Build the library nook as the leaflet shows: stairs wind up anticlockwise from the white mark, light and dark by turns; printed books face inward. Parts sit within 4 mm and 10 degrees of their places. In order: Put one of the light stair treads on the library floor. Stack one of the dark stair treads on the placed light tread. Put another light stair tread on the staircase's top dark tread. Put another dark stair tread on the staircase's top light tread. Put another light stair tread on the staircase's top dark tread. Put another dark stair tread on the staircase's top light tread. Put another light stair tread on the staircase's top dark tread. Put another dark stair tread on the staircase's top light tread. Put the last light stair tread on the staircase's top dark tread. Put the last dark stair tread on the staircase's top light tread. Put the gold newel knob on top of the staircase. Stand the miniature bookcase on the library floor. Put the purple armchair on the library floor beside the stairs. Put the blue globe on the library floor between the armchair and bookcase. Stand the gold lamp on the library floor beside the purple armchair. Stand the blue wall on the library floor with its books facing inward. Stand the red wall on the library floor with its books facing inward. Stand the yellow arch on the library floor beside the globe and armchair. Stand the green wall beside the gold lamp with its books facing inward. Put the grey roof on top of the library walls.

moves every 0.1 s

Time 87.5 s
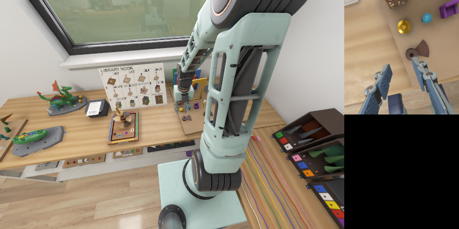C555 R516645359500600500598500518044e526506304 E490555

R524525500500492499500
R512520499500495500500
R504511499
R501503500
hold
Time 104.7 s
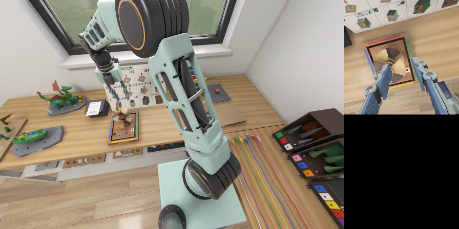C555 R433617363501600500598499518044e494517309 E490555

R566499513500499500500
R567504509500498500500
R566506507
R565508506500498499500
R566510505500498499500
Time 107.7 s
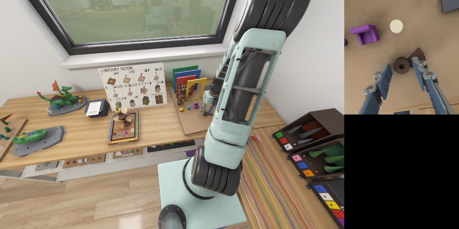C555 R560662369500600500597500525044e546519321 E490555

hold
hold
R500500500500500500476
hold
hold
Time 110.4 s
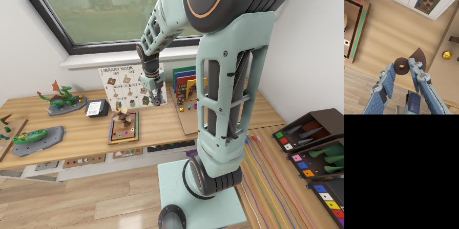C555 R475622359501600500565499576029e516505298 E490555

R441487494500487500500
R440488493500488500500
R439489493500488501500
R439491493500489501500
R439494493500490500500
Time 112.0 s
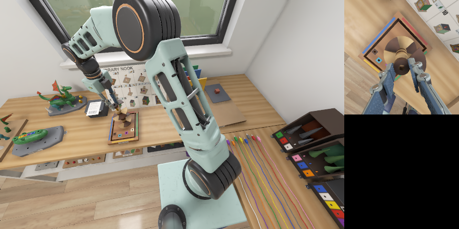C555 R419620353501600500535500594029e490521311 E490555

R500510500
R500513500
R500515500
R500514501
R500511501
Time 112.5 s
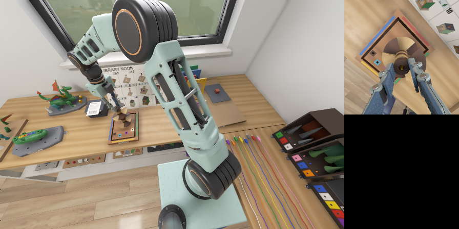C555 R419627353501600499535500594029e488523313 E490555

hold
R500502500
hold
hold
R500501500500500500515
hold
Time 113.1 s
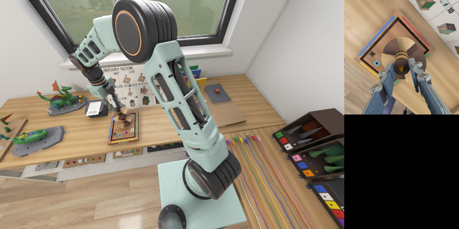C555 R419628353501600500535500594030e488523313 E490555

hold
hold
hold
hold
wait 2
R501487501
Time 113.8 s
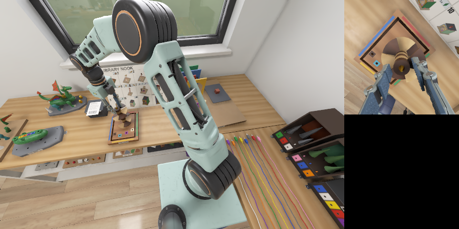C555 R419628353501600499535500594044e488523313 E490555

R506475502
R525474506500501500500
R546483511500503500500
R558493515500504500500
R561501515500504500500
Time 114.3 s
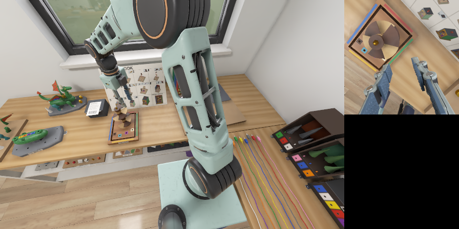C555 R439619358501600500539500592044e500514309 E490555

R560507515500504500500
R561510516500504500500
R560512515499505500500
R559514515500505499500
R558517515500505499500
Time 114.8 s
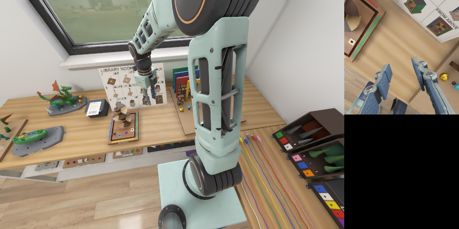C555 R472626366500600500546500589044e514509306 E490555

R558519514500505500500
R558520514500505500500
R558522514500505499500
R556525514500504499500
R553529513500504500500
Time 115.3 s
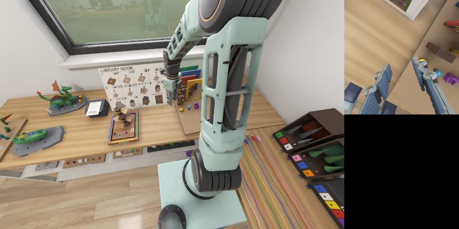C555 R503638374500600500554500584044e524510310 E490555

R548532512501503500500
R538532509501502499500
R524528506500502499500
R512521503
R504511501
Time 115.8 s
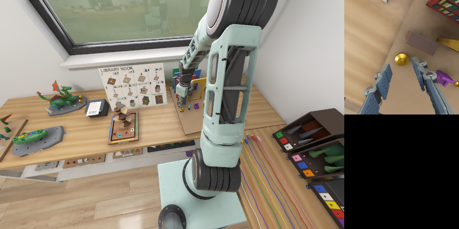C555 R518653377500600499557501582044e530517320 E490555

R501503500
hold
hold
R499508500
R499516500
R500520500
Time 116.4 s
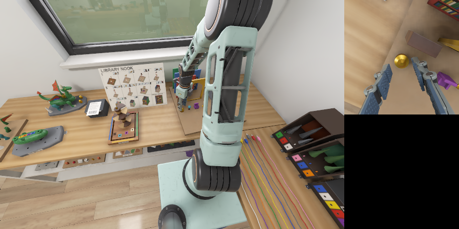C555 R518656377500600500557500582044e530519323 E490555

R500518501
R500515500
R500511500
R500506499
R500502500
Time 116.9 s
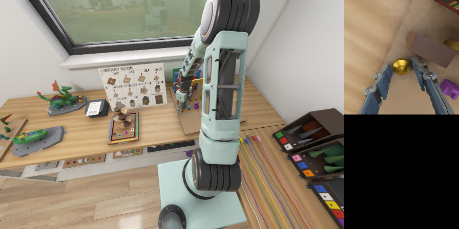C555 R518663378500600500557500582044e529522327 E490555

hold
R500500500500500500476
hold
hold
hold
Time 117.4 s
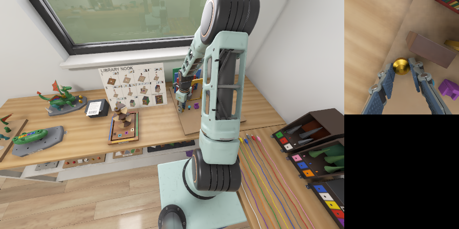C555 R518663378500600500557500582032e529522327 E490555

hold
hold
hold
hold
R499490500
R496479499
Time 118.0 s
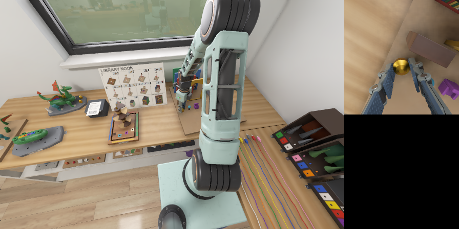C555 R518662377500600500557500582031e529522326 E490555

R484468496500499500500
R469462492500498500500
R456460489500497499500
R449463487500496499500
R445466487499495500500
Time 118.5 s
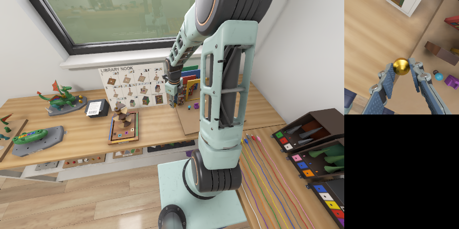C555 R500643373501600501553499585031e522512313 E490555

R444468487499495501500
R444471486499496501500
R442473485500495500500
R441476485500495500500
R441477486499495500500
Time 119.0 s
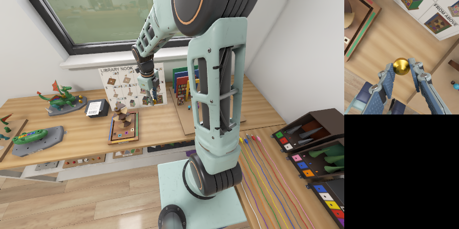C555 R469627365501600500545499589031e513509306 E490555

R441479486499495500500
R440481485500495500500
R438483484500496501500
R439487484500496501500
R441494486500496500500
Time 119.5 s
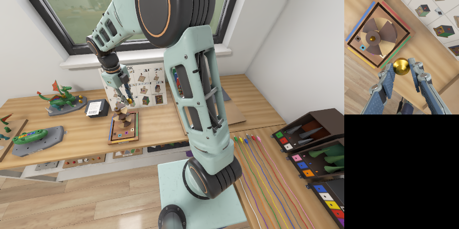C555 R436617357501600500538500593031e499514308 E490555

R448503487500497500500
R464511491500498501500
R482515495
R494510499
R499504500
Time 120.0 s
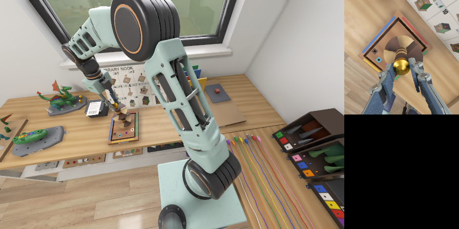C555 R419621352501600499535500594031e489521311 E490555

hold
hold
hold
R500502501
R500506501
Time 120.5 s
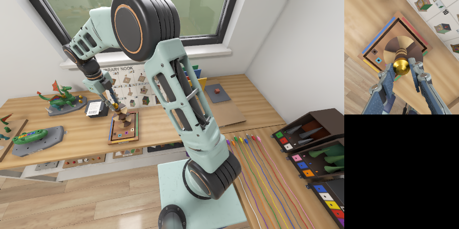C555 R419622353501600500535500594031e489521311 E490555

R500509500
R501509499
R500508500
R500505501
hold
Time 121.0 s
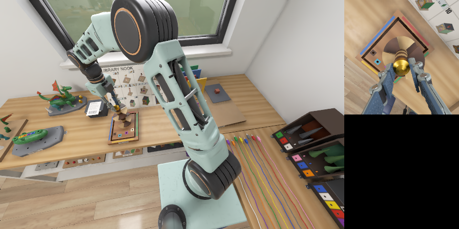C555 R419626353501600499535500594031e488522312 E490555

R500500500
hold
R500500500500500500513
hold
hold
hold
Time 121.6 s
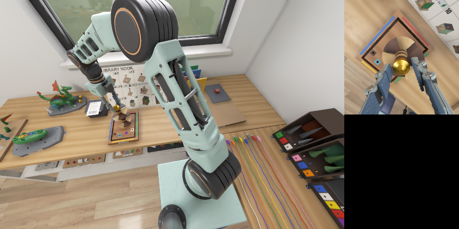C555 R419626353501600499535500594044e488522312 E490555

hold
hold
R500486500
R500472500
R502463500
R508464500500499500500
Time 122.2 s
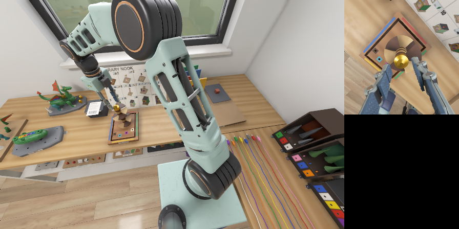C555 R420616353501600500535500594044e490519309 E490555

R527472504500497500500
R548483510500494500500
R559493517500492500500
R560500521499491500500
R559505523499490499500
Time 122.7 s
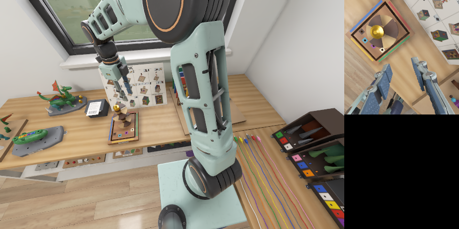C555 R444607359500600500524500597044e506510304 E490555

R558508524500490499496
R557510524500489500500
R556512525500489500493
R555514526500489500500
R555515526500488499500
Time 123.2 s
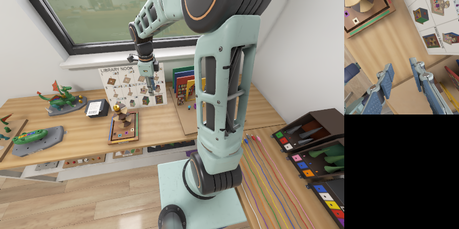C555 R475613373500600500503500600036e518508305 E490555

R555517526500488499500e521505514
R553520525500489500496
R552524526500490500500
R550527526501490500500
R545530523501492500500
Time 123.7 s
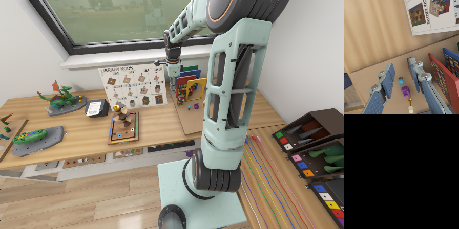C555 R504625387500600500483500599032e530512315 E490555

R538531519501494499500
R524528512501495499500
R511522506
R503512501500499500500
hold
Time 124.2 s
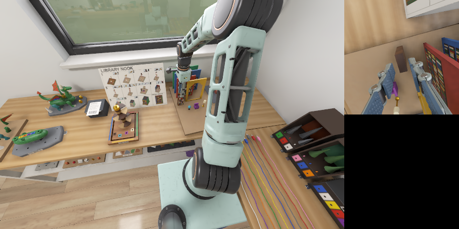C555 R515638392500600500475500597032e535519323 E490555

hold
hold
R500500500
hold
R500505500
R500513500
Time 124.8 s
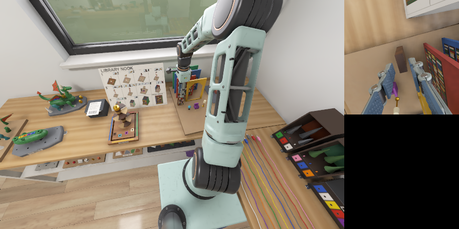C555 R515639393500600500476500597032e535519323 E490555

R500519500
R500520500
R500517500
R499514500
R500509500
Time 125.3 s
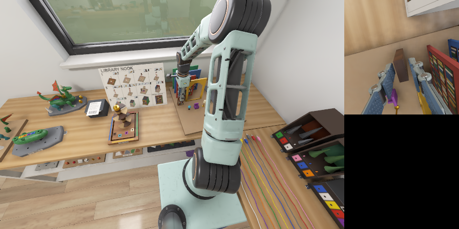C555 R515648392500600500476500597032e534523327 E490555

hold
hold
R500499500500500500477
hold
hold
